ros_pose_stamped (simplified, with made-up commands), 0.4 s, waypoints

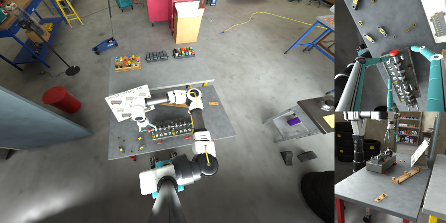R 377 80 241, 0 -1 -100, 61 -79 1, 96, tips 0 -11 199, 66 38 200, -66 38 199. Base. Camera 45 -19 1137, 45 -10 -89, -23 -97 0
pose: {position: {x: 0.3771, y: 0.0801, z: 0.2407}, orientation: {x: 0.947, y: 0.322, z: 0.000, w: 0.006}}
gripper: {position: 0.0964}
thumb: {thumb_x: 0.0000, thumb_y: -0.0111, thumb_z: 0.1991}
index: {index_x: 0.0664, index_y: 0.0382, index_z: 0.1997}
middle: {middle_x: -0.0661, middle_y: 0.0377, middle_z: 0.1994}
base: {forward: 0.0000, left: 0.0000, turn_left: 0.000}

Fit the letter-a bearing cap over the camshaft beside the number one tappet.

pose: {position: {x: 0.3798, y: 0.1590, z: 0.1735}, orientation: {x: 0.987, y: 0.161, z: 0.000, w: 0.002}}
gripper: {position: 0.0966}
thumb: {thumb_x: 0.0000, thumb_y: -0.0112, thumb_z: 0.1991}
index: {index_x: 0.0667, index_y: 0.0382, index_z: 0.1997}
middle: {middle_x: -0.0666, middle_y: 0.0376, middle_z: 0.1999}
base: {forward: 0.0000, left: -0.0001, turn_left: 0.000}
